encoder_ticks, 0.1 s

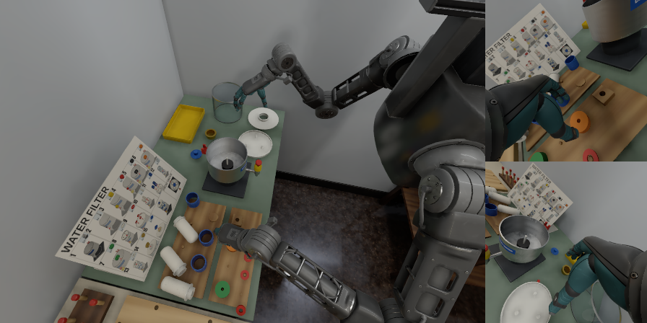R joints 21 13 -11 123 22 -102 3, 508 -172 1033, 0 0 -100, 94 35 0, 96, tips 15 -12 123, 21 106 124, 4 106 125, -13 107 122. L joints -3 47 -12 113 40 -58 9, 482 312 848, -1 0 -100, -96 28 1, 64, tips 15 -7 124, 24 -86 125, 6 -86 125, -10 -40 66. Torso joints 392. Base. Camera 434 517 1638, 8 -56 -82, -98 -19 3
2289,2200,1926,3445,2304,883,2087,96,15,-12,123,21,106,124,4,106,125,-13,107,122,2015,2587,1911,3330,2501,1387,2156,64,15,-7,124,24,-86,125,6,-86,125,-10,-40,66,392,0,0,2048

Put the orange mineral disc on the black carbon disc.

2289,2200,1926,3445,2303,883,2088,96,15,-12,123,21,106,124,4,106,125,-13,107,122,2006,2576,1899,3301,2486,1420,2142,64,15,-7,124,24,-86,125,6,-87,125,-10,-40,66,392,0,0,2048
